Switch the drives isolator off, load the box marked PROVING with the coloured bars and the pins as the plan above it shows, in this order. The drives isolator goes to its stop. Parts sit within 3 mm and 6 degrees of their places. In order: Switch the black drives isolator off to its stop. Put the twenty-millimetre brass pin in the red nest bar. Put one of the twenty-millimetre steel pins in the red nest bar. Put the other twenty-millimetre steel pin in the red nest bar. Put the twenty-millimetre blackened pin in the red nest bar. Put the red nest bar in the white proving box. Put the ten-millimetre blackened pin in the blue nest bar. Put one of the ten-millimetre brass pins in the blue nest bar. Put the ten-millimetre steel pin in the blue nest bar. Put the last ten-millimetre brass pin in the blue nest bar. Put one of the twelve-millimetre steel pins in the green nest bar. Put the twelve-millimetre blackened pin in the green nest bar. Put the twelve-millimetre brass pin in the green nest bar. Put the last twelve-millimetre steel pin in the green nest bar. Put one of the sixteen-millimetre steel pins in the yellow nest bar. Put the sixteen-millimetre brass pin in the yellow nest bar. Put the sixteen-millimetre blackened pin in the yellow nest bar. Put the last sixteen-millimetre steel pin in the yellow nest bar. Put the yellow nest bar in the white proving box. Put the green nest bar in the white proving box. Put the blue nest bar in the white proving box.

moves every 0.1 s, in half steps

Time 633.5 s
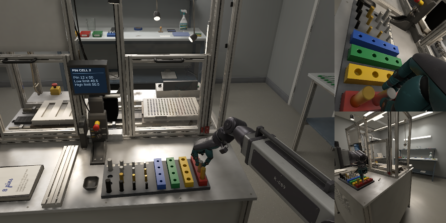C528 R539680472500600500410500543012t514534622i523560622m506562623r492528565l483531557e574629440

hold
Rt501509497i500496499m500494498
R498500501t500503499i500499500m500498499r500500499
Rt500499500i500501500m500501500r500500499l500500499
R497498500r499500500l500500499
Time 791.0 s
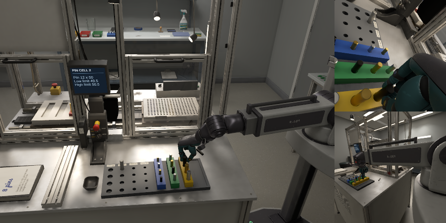C528 R524683482500600501416500555002t513538621i523561623m506550621r492528564l483531557e573631475

R501506502
R500508500t503507498i499494499r500500499
Rt501503500i500498500m500499500l500500501
R497500500t500499500i500501500m500501500r499500500l499500500
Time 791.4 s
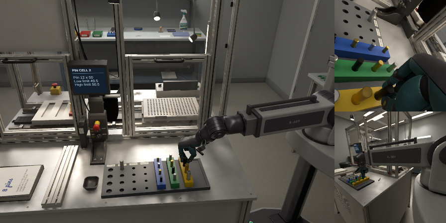C528 R524684482500600501416500555003t513537621i523561623m506549621r492528564l483531557e574632475

Rr499500500l501500500
R498498501t500499499i500501500m500502500r500500499l501500500
Ri500501500m500502500r501500500
R500494500t500497500i500503500m500504500
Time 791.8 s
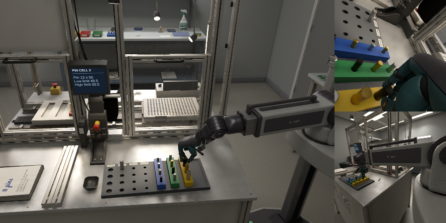C528 R524684482500600501416500555006t513536621i524563623m506551621r492528564l483531556e573632475

R499476498t501494500i500506500m500510501r500500503l500500502
R492458499t501498501i500501500m500508502r499500505l500499505
R462454500t501497501i500502500m500509502r499502508l500501507
R428460499i500499500r499502507l500501510
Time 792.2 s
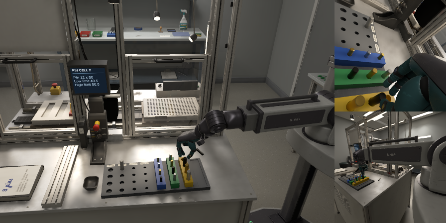C528 R521676482500600501416500555017t514532622i524566623m506561622r492529570l483530561e570626475

R405474497r500500505
R398488497t501499500i500498500r500501503l500501506
R396496499m501501500r500501503l500501502
R395500497l500501502
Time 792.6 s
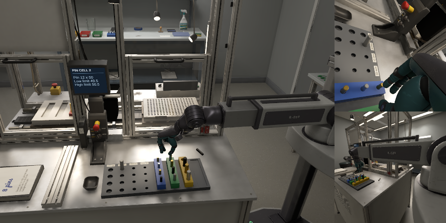C528 R503673482501600501416501555019t515530622i524566623m506564623r492530576l482531568e549622474

R395502497l500501502
R396506499
R398508497
R398512497
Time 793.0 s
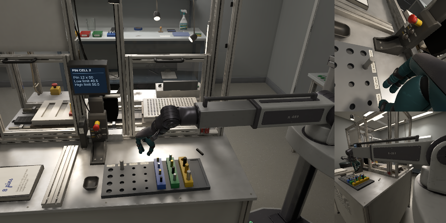C528 R478674482501600501416501555020t515530622i524565623m507565623r491531578l482532570e527623473

R398518497
R402522496
R426528498
R453530499
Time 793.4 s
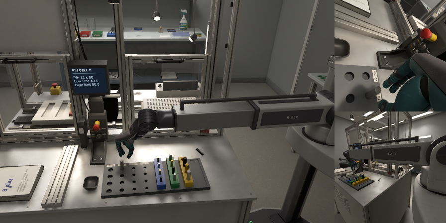C528 R458678482501600501416501555020t515530622i524565623m507565623r491531578l482532570e507627472

R477520500
hold
R501502502
hold
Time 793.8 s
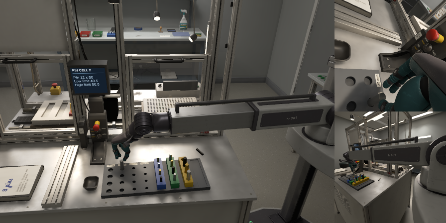C528 R455681482501600501416500555020t515530622i524565623m507565623r491531578l482532570e504629472

R500500500
hold
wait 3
R499512498
R499524498t500501500i500497499m500498500
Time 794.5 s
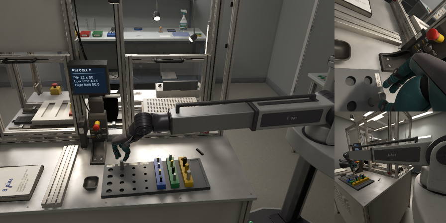C528 R455682481500600501416500555020t515530622i524565623m507565623r491531578l482532570e505630472

R500530500t500505500i500494499m500495500
R500528500m500495500
R500518500t500504500m500495500
Rt500501500i500498500
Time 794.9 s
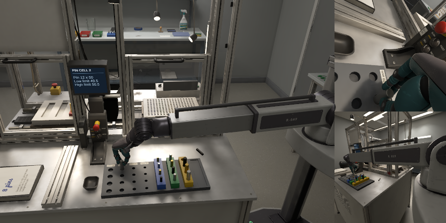C528 R455687481500600501416500555011t515534622i524560622m507561623r491531578l482532570e505635472

R500502500t500502499i500499500
Rt501508497i499498499m499497498r500499497l501500499
Rt501512495i499496499m499495497r500499496l501499496
Rr500499496
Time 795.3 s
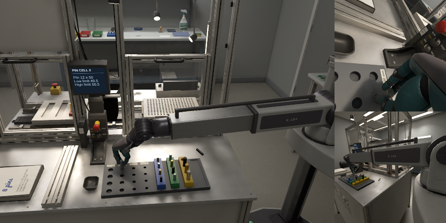C528 R455688481500600501416500555009t515535621i523559622m506559623r492531577l482532568e505635472

Rt501510497i499495499r500499496l501499496
Rm500494498r500499496l502500496
R498498501r500499496l501500496
R500482500t500509497r500499496l501500496
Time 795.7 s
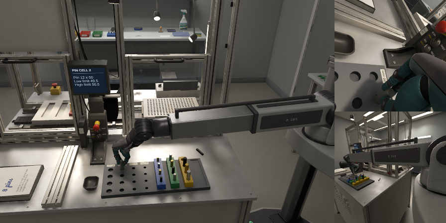C528 R455687481500600501416500555008t516536621i523559622m506559623r492529572l484531563e505635472

R504464502500498500500r500499496l500499496
R524448504500492500500r500499496l500500496
R547440508500486500500r500499496
R575446514500478500500
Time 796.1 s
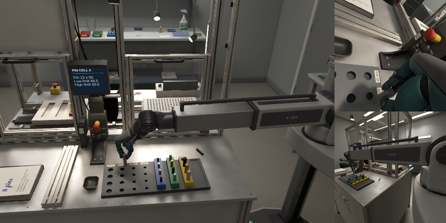C528 R460677482500600501413500550008t515536621i523559622m506559623r492528567l483531558e511626474

R591458517500474500500r500500497
R599470518500472500500
R602476518499472498500
R605482519499472498500
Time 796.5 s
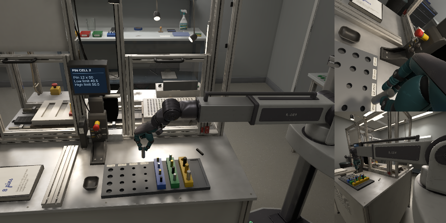C528 R478671485499600501406499534008t515536621i523559622m506559623r492528566l483531557e534620482

R605486519500470497500r500501498
R603490517500470497500
R603494520499472498500
R603502520499472498500
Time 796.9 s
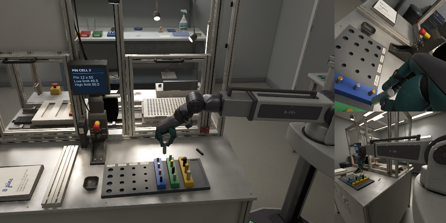C528 R504667489500600501401499510008t515536621i523559622m506559623r492529565l483531557e557618490

R599508518500472497500
R577518513500476497500
R550524508499484498500
R524518504
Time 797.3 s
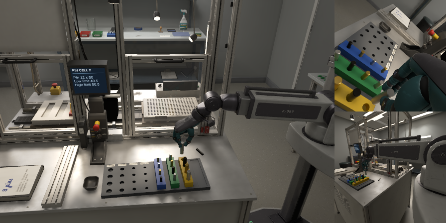C528 R521671492500600500400500493008t515536621i523559622m506559623r492529565l483531557e574621497

R507506502
Rt499509497r500500498
hold
hold
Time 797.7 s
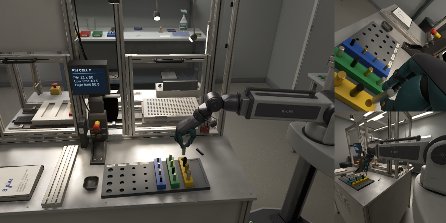C528 R523671492500600500400500493008t515535621i523559622m506559623r492529564l483531557e575622497

hold
R497502500
hold
hold
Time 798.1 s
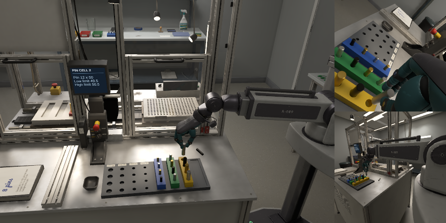C528 R522672492500600500400500493008t514535621i523558622m506559623r492529564l483531557e574622497

hold
R497514500
R496526498
R497530497
